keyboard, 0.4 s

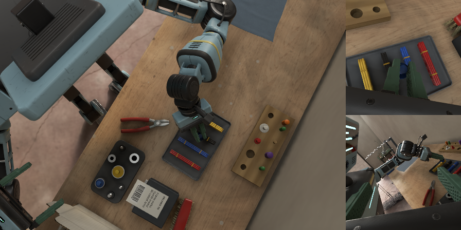R -310 738 -46, 78 7 62, 55 39 -74, 110. L 93 956 97, 29 76 -58, -88 -2 -47, 12. Camera 1055, 1 99 17, 100 -1 0

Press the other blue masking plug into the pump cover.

L> a93 r1 s29 e11 x12
